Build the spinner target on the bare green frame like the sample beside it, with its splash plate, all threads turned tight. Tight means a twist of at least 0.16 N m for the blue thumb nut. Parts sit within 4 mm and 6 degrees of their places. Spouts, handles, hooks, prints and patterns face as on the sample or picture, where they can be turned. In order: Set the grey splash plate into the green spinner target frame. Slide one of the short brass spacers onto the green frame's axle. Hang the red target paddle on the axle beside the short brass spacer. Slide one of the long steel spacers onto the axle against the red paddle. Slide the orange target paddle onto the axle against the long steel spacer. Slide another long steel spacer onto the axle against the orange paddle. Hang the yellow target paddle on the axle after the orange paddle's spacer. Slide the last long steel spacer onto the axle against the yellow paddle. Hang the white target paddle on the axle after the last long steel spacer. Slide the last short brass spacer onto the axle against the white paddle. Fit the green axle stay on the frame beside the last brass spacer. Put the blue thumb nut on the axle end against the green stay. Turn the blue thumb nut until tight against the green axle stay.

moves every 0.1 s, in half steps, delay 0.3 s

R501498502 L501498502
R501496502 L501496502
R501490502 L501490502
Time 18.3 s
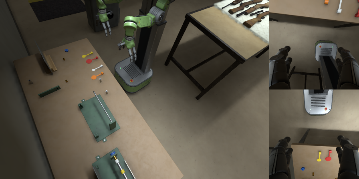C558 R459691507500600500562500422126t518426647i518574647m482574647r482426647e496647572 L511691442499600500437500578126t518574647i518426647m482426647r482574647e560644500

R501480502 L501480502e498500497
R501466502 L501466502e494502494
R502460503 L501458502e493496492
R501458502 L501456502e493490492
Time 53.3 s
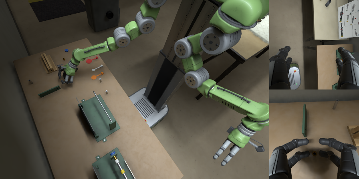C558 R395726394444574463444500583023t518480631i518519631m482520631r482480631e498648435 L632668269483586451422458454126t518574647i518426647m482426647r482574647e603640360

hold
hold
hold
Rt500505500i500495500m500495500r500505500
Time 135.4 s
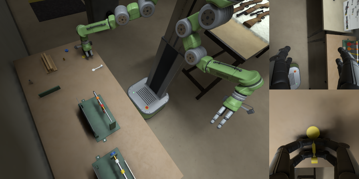C558 R427733470500600500444500583002t519490629i518508629m482509630r482491630e497639479 L641668310483586451422458454126t518574647i518426647m482426647r482574647e612640401

R503458501
R503472501
R501486502
hold
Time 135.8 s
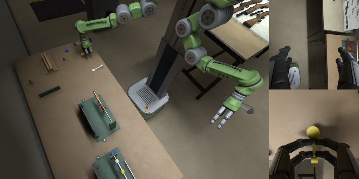C558 R427723470500600500444500583002t519490629i518508629m482509630r482491630e500637479 L641668310483586451422458454126t518574647i518426647m482426647r482574647e612640401

R500498500
hold
R501496502500498500500
R504492507498494501500
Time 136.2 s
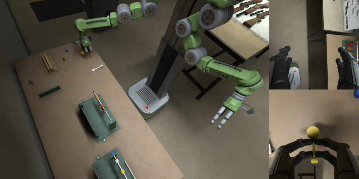C558 R427722470500600500444500583002t519490629i518508629m482509630r482491630e500636479 L641668310483586451422458454126t518574647i518426647m482426647r482574647e612640401

R508486509498488504500
R514476512497476507500
R518470510496464509500
R522468501496456512500
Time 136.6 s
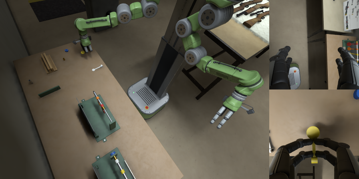C558 R427721470500600500442500581002t519490629i518508629m482509630r482491630e500636480 L641668310483586451422458454126t518574647i518426647m482426647r482574647e612640401

R523470488494450513500
R524474474495446515500e553518503
R524478462496446516500e551518500
R524482455499446517500e549516496
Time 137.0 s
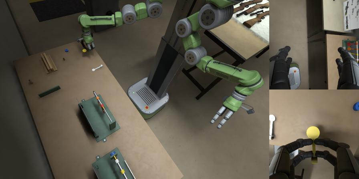C558 R431714470492600495420496560002t519490629i518508629m482509630r482491630e512638482 L641668310483586451422458454126t518574647i518426647m482426647r482574647e612640401

R523484449500448519500e545514496 Le500498500
R524490446501448518500
R523488442502448520500
R524490439503448521500
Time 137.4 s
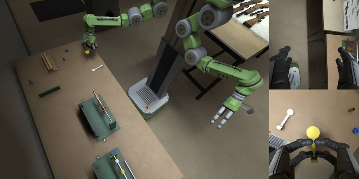C558 R435710461482598489404486526002t519490629i518508629m482509630r482491630e522642481 L641668310483586451422458454126t518574647i518426647m482426647r482574647e612641401

R523492437503448521500
R523494434503448521500
R522494433505450523500t500506497m500487491r500514491
R522496433507450524500
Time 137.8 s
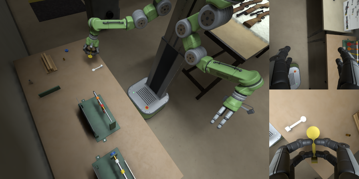C558 R440709448474595484405472489002t519490629i518508629m482509630r482491630e530644481 L641668310483586451422458454126t518574647i518426647m482426647r482574647e612640401

R521496431508450525500
R522496428508450525500
R522498428509452527500
R521498427512452528500
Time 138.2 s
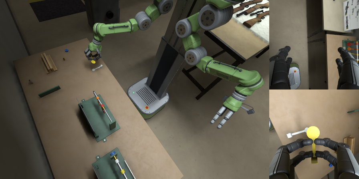C558 R444707434465591478421458455002t519490629i518508629m482509629r482491630e535647481 L641668310483586451422458454126t518574647i518426647m482426647r482574647e612640401

R523498426512454528500
R522498424512454528500
R522500424515454528500
R520500425516456530500
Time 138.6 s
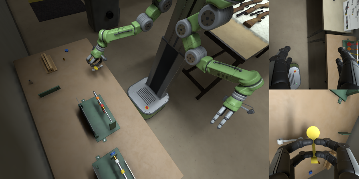C558 R448707418456586472450451429002t519490629i518508629m482509629r482491630e538649480 L641668310483586451422458454126t518574647i518426647m482426647r482574647e612640401

R520502425517458532500
R520502425519458531500
R521502422519458531500
R521504422520458533500
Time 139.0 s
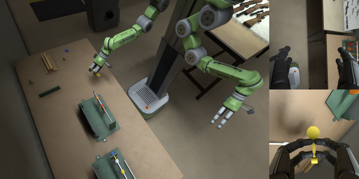C558 R451707402448579467485454413002t519490629i518508629m482509629r482491630e537651478 L641668310483586451422458454126t518574647i518426647m482426647r482574647e612640401

R520504425521460534500
R519504428522462533500
R518506429521464531500
R516506437520468530500
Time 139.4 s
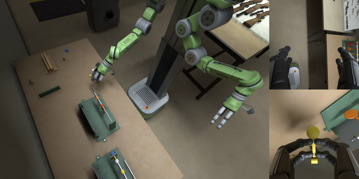C558 R455708385441572462521468408002t519490629i518508629m482509629r482491630e536652472 L641668310483586451422458454126t518574647i518426647m482426647r482574647e612640401

R513506448517472527500
R508504463512478521500
R506504475508484514500
R504502488505492509500
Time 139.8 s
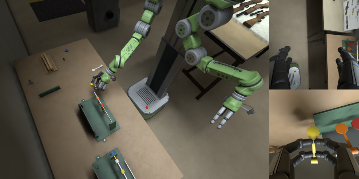C558 R458709372436564458547490412002t519490629i518508629m482509629r482491630e534653464 L641668310483586451422458454126t518574647i518426647m482426647r482574647e612640401

R502500496503496505500
hold
hold
hold
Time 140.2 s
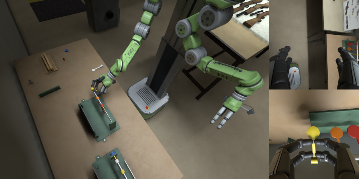C558 R459710368434562457553497416002t519490629i518508629m482509629r482491630e533653462 L641668310483586451422458454126t518574647i518426647m482426647r482574647e612640401

hold
hold
R501498502
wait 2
R498498501503500501500
R500498500i500490494m500487492r500515490
R503498498
R505498497500502500500
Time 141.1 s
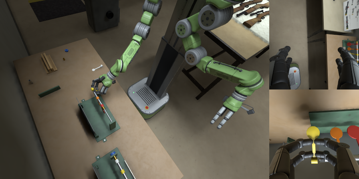C558 R459710367434562457554498416002t519490629i518508629m482509629r482491630e533653462 L641668310483586451422458454126t518574647i518426647m482426647r482574647e612640401

R506498494
R506498494
R504498495502500499500
R502498496
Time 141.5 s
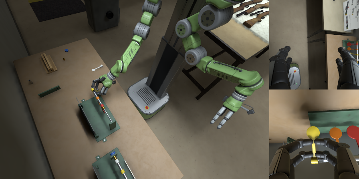C558 R459710366434562458553499415002t519490629i518508629m482509629r482491630e533653460 L641668310483586451422458454126t518574647i518426647m482426647r482574647e612640401

R502498499
hold
hold
hold
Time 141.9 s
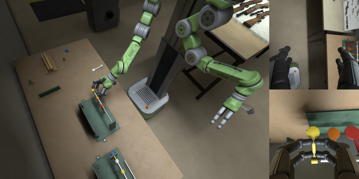C558 R460710365434563458553500415002t519490629i518508629m482509629r482491630e533652459 L641668310483586451422458454126t518574647i518426647m482426647r482574647e612640401

hold
hold
R500498504
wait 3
R502498499
R504498495
R509498488
R515498482
R516498481
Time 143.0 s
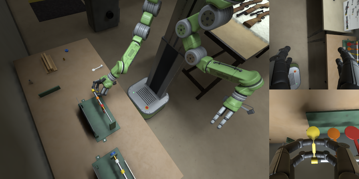C558 R460710365434563458553500415002t519490629i518508629m482509629r482491630e533652459 L641668310483586451422458454126t518574647i518426647m482426647r482574647e612640401

R515498482t500504498i500492496m500491495r500512493
R511498487t500501499i500497499m500498499r500506497
R508498493t500499500i500501500m500501501r500501500
Rt500499500m500501500r500500499
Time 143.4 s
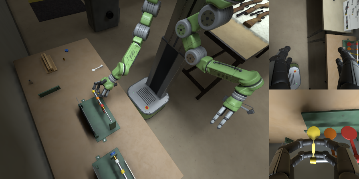C558 R462710362434563458553499415002t519490629i518508629m482507629r482489630e533652457 L641668310483586451422458454126t518574647i518426647m482426647r482574647e612640401

Rt500498500i500502500m500502500r500499500
Rt500497500i500503500m500502499r500499499
Rt500494500i500507500m500506500r500495500
Rt500493500i500509500m500509500r500492500
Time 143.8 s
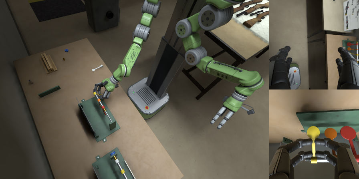C558 R464710359434563458553500415004t519489630i518509630m482510630r482488630e533651455 L641668310483586451422458454126t518574647i518426647m482426647r482574647e612640401

Rt500494501i500508501
Rm500504501
hold
hold
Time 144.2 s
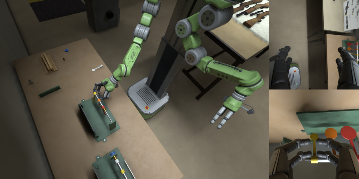C558 R464710360434563458553500415018t519482630i518516630m482517630r482483630e533651455 L641668310483586451422458454126t518574647i518426647m482426647r482574647e612640401

R499498503
hold
hold
hold
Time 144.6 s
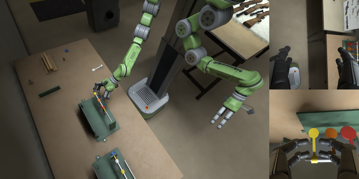C558 R464710360434563458553500415024t519480631i518519630m482520631r482480630e533651455 L641668310483586451422458454126t518574647i518426647m482426647r482574647e612640401

hold
hold
R503496505
R507492508
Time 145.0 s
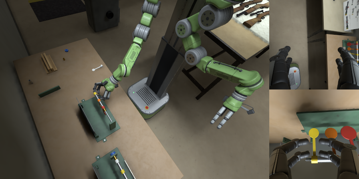C558 R464710360434563458553500415024t519480631i518519630m482520631r482480630e533651455 L641668310483586451422458454126t518574647i518426647m482426647r482574647e612640401

R514482512497502499500
R520472518493504497500t500501500
R521466527488512491500
R514462531480518486500
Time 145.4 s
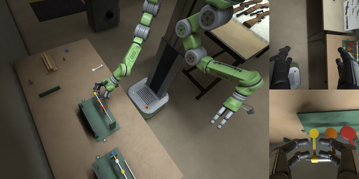C558 R464710360434563458553500415024t519480631i518519630m482520631r482480630e533651456 L641668310483586451422458454126t518574647i518426647m482426647r482574647e612640401

R499464533474526481500
R484470535469532476500
R473478537466536474500
R467486539466536474500
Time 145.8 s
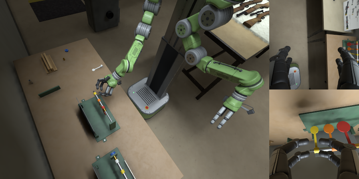C558 R468703364435563458547490412023t519481631i518519630m482520631r482480630e536652462 L641668310483586451422458454126t518574647i518426647m482426647r482574647e612640401

R464492541466538474500
R461492540466538474500
R458496539466538474500
R457498540467536476500
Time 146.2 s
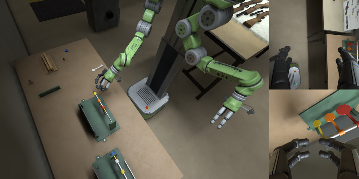C558 R463699371436565459521463410023t519481631i518519630m482520631r482480630e536652467 L641668310483586451422458454126t518574647i518426647m482426647r482574647e612640401

R457500540467536476500
R457500540467538476500
R454502540466538474500
R456504539467538476500
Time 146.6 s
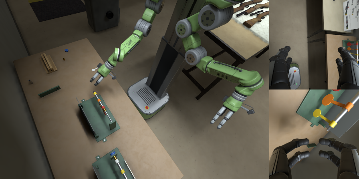C558 R455698379437567460489441420023t519481631i518519630m482520631r482480630e535652470 L641668310483586451422458454126t518574647i518426647m482426647r482574647e612640401

R458504535470534478500
R465504531474530481500
R475502524482522485500
R486502515489514493500
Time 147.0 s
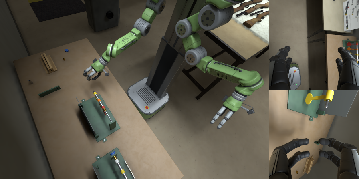C558 R446699387439568460458429443023t519481631i518519630m482520631r482480630e533652471 L641668310483586451422458454126t518574647i518426647m482426647r482574647e612640401

R494500509
R499500505497502499500
hold
R501498502500500500500
